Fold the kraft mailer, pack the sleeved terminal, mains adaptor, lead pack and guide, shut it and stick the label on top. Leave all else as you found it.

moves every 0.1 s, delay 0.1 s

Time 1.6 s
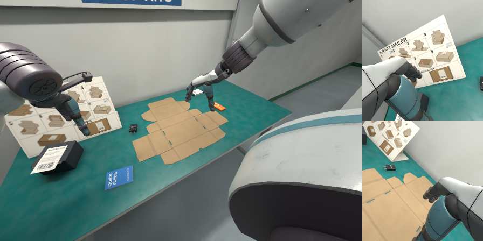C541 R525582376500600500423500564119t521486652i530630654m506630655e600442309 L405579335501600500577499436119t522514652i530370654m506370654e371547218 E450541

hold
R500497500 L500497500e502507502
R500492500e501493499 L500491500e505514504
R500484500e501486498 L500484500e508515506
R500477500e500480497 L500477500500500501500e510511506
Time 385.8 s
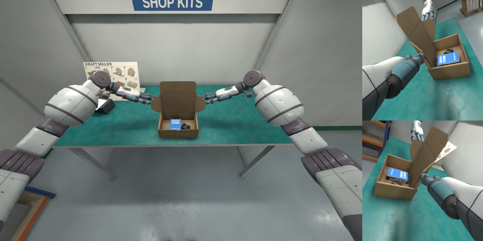C548 R560631396490599493410494544036t576627591i537677620m506690626e627602289 L439632395510599493411506455035t573372592i538323619m506311626e372597287 E500548

R476502502t499500501 L523501503
R477500497t496501501 L523499498500500501500
R475501493501499499500 L523500494500501501500
R478502491502498498500t492503500i507505495 L522504491501502501500t499500500i505493493
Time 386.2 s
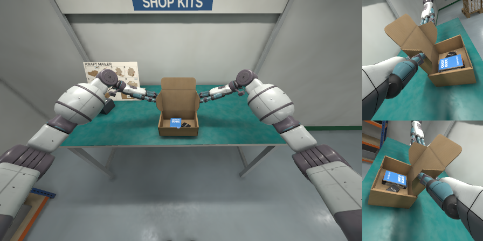C548 R553631397489599493412493546035t580625592i526671625m506690626e624604291 L445631396511599494412507454032t573372592i530330626m506311626e374598288 E500548

R481505488505497498500t490504500i512506494 L520507488504503502500t501500500i508492493
R485507485509497497500t488505499i515507494 L514506485509503503500t494498501i513491493
R486509481512496496500i519509492 L513509481513503504500t492497501i517490491
R487512479515495495500i522510491 L512512479516504505500t494498501i520490491
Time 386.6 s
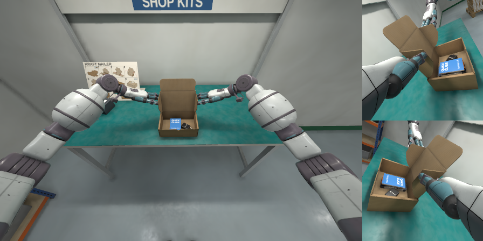C548 R550632393486599504413486548034t578626592i521669626m505690626e627608284 L448632392513599503413513452033t578374591i521330627m506311626e371601282 E500548

R487515479518494494500t488505499i524510490 L511515480518505506500t492497501i522491490e485506471
R487518481518494493500i527510489 L511518482519506507500i524489488
R486520482518494493500t487505499i529510489 L511519484519506507500t491496500i526491488
R486522484518494492500t485506499i531509489 L511522484518505507500t490496500i528491488
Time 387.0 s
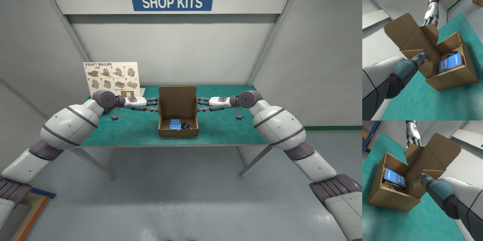C547 R550636388485594530415472544036t577626592i521673622m505690625e634614269 L448636387513594530414526456036t578375592i522326623m506310625e363605267 E500548

R485523486518495491500i533509488 L511524486518505508500i530492488
R485524488518495490500t484506499i535507489 L512525488518505509500t489495499i531493488
R485522490514495489500t482506499i537507489 L512522491514505509500t487495499i533494489
Ri540504491 L511516495507505510500t485495499i535495491
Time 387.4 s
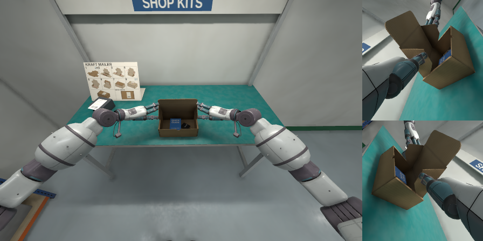C547 R550643385485582555416460536038t577626592i520678617m503691624e637620253 L448643384514582555415539464038t578374592i522322618m505310625e359610252 E500548

Rt481507499i543503492 Lt494498500i536495489
Rt480507498i544502492 L511508498t504501500i536496488
Rt479508498 Li537497488
R489503497495497490500t478508498i545503491 L511505494496502511500i537497488
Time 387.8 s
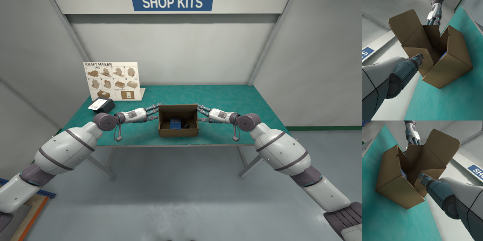C548 R550644384485579559415459533039t577626592i519678617m502691624e638621249 L448644384516580558416541466035t570371592i527321618m506310626e359611249 E500548

R493500495490500492500t477508498i544502492 L508501490492498509500t502501500i537498488
R495499493489502494500t476509498i544503490 L507500487492495507500i535497487
R495501492493503495500t474509497i543501492 L507501486495495506500i531498485
R497504492499504496500t472510498i537500492 L504504489501495506500i517501491
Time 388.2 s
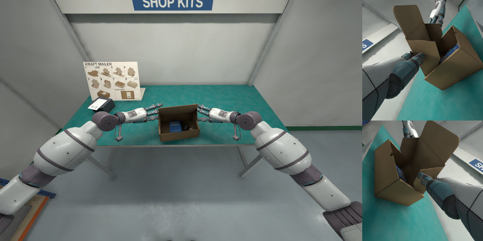C548 R550644382486584552417461540043t582624592i530684611m505690625e637621249 L449644379513585551419539457038t573372592i558318608m506310626e359611247 E500548

R496509490504504497500i532497495 L503508490506495504500i507502498
R496510491505503497500t467512499i532495497 L503510492507496502500i501502502
Rt465512499i532493499 L503507495t498499500i497502505
Rt463513498i531493500 L502504499502499504500t498499500i495502506
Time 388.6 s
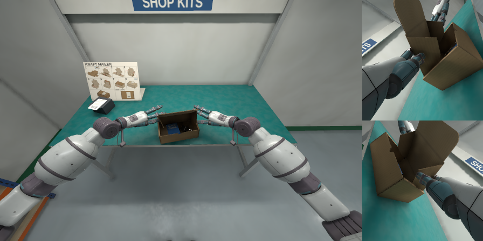C548 R550646380489581557420458544045t584623592i535686608m506690626e635625243 L450645377511582556422542454038t573373592i564318603m506310626e361616242 E500548

Rt462512498i532493499 Lt498499500i494502507
Rt460512499i530488507 Li493502507
R496501499500499497500t459512499i530485511 Li493502507
Rt456512499 Li493502506
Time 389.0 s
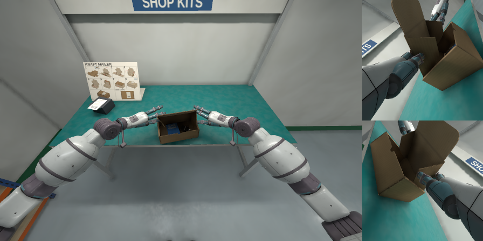C548 R550646380489581557420458543043t583624591i535684607m506690626e635625243 L450646376510582557421541454036t571372592i554319610m506310626e361616241 E500548

Rt454512498i531489508 Li494503506
Rt453512498i531490508 Lt501500500i495503505
Rt455510498i530491507 Li496501503
Rt455510498i531490508 Li496501502
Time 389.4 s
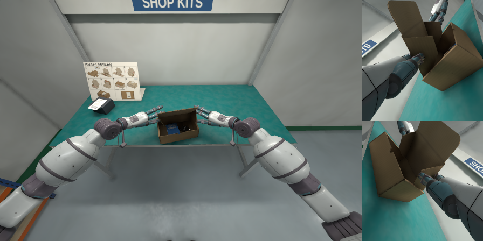C548 R550646380488581558421458543040t578626592i534681612m506690626e635625243 L450646377509582557421541454035t571372592i545321616m506310626e362617241 E500548

Ri531489509 Lt502501500i495503504
Ri530488510 Li494504505
Rt457510496 Li494504505
Ri530487510 Li496503505
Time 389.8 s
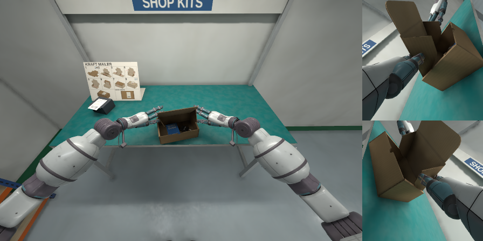C548 R550646380489581558421458543040t577625593i533682613m506690626e635626243 L450646377509582557421540454034t572372592i538324620m506310626e362617241 E500548

Rt457511495i530487511 Li499500501
Ri530486511 Li502498498
Ri530486512 L500501500i502497496
Ri530486511 Li502498497
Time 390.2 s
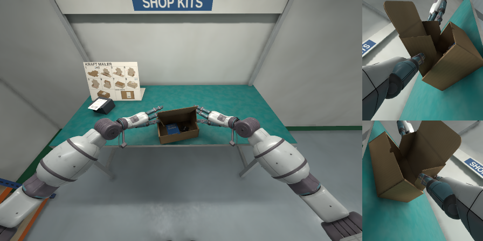C548 R550646380488581558421457543040t577626593i532681614m506690626e635626243 L450646377508582557421540454034t572372592i536326623m506310626e362617241 E500548

R501503499i530486511 Li502497497
R508500500t458511495i530485512 Lt501500499i502497496
R517497499 Li502497495
R527497494i529482515 Li502497495
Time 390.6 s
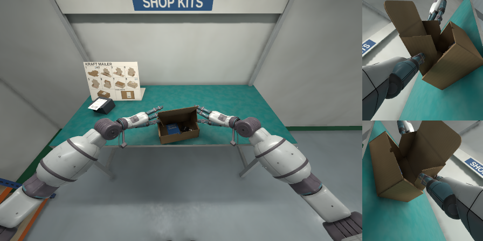C548 R552645380489581558420458543040t577626592i533681614m506690626e636625242 L450646376508582557421540454034t573372591i537325622m506310626e362617241 E500548

R532500486498499498500i530484513 Lt499500500i501495493
R531505476495498500500i530484513 Li500495494
R526509468491497502500i529483514 Lt499500501i500496495
R517511465485496503500t456510496i529482515
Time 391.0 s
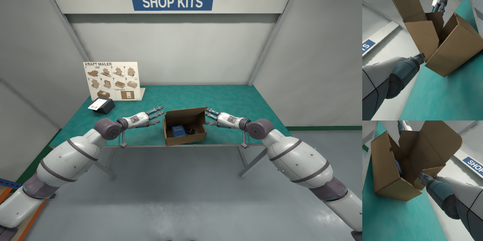C548 R563645373488582555420459544040t577626592i533681614m506690626e646616237 L450646376507582557420539454035t572372591i538322619m506310626e362617241 E500548

R509511465481495504500i529480517
R505511465480495505500t467508496i525480516 Li500501501
R504507467481495506500t499501499i511491506 Li500502502
R503508466480495507500t507499500i507492504
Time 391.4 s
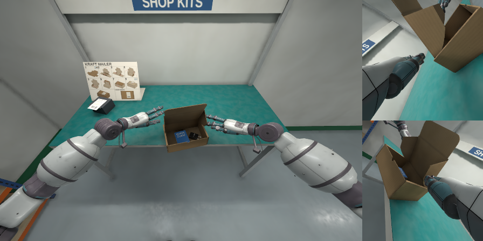C548 R566649357478592533421463549028t560631593i552668627m506690626e654606231 L450646376507582557420539454036t572372592i538321618m506310626e362618240 E500548

R502508467481495507500t508498499i503494503
R500510466484496505500t507497499i487507494
R495514465488497502500t505498499i483511492m502500500
R484521462497498497500i486511491
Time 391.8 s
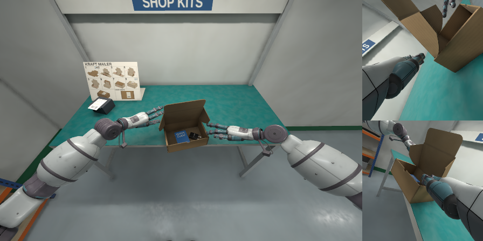C548 R566653342469595509421469553031t570628592i550668627m505690626e658601228 L450646376507582557420539454035t572372592i538323619m506310626e362618241 E500548

R472524461505499493500i491504496
R460522464507500494500
R453520471504500495500t500501500i498498503m501497504e484527491
R448517479501501496500i500496506e473542496
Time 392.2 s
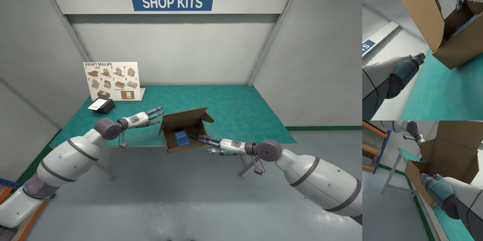C547 R551662327475596515419471551036t573627592i537676619m506690625e657604221 L450646376507582557420539454035t572372592i538323619m506310626e362618241 E500548

R445510484500502498500i500499503m500499501
R445507485500502499500i501501500
R445507485500502499500t501500500m500500499
R444507490
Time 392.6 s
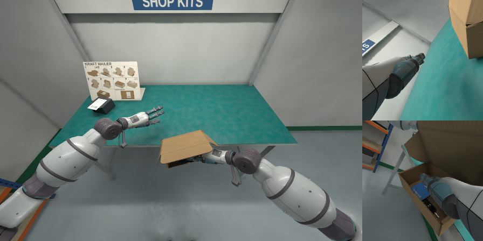C548 R531665320477596515420473553035t573628592i537676620m506689627e646618219 L450646376507582557420539454035t572372592i538323619m506310626e362617240 E500548

R443505496501501501500t499500500
R442504499501501501500t496501500m499503497e446541504
R448503499i500502497e449535503
R468501499t494503500i500502497m498503497e469520502
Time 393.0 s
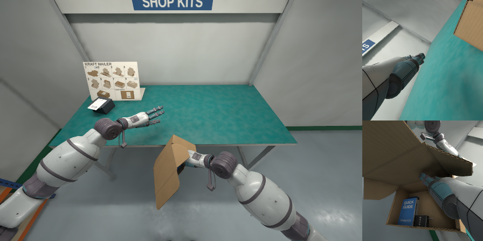C548 R505669319478596516421473555035t575627592i538676620m507688627e620641221 L450646376507582557420539454035t572372592i538323619m506310626e363618241 E500548

R489500499t500501500e490506500
Rt497501500i500501500m499503497e500500499
Rt499500500i500500501m499503497
Rt496501500i500501499
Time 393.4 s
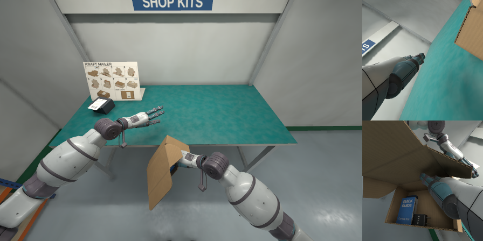C548 R502669318478596516421473555036t574627592i537677620m506689626e617642221 L450646376507582557420539454035t572372592i538323619m506310626e362617241 E500548

Rt498501500i500502498m499503497
Rt498501500i500501498m499503496
Rt501500500m499504495 Lt512509505i498506507m500503503
Rt501500500i501501498 Lt527539524i496518518m500514513
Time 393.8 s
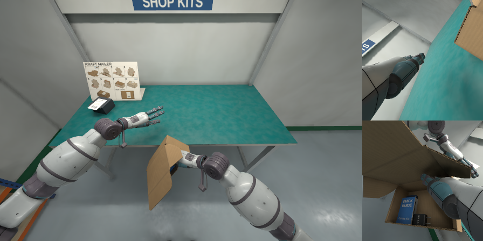C548 R502669318478596516421473555035t571628592i537678619m506689626e617642221 L450646376507582557420539454035t573372592i538323620m506310626e362618241 E500548

Ri500500501 Lt518575546i493536528m500531522
Rm499504495 Lt477602554i494537525m500542522
Rt501500500i500499501m499504495 Lt430604538i496524514m500536515
Rm499504494 Lt436565517i499515507m500524507
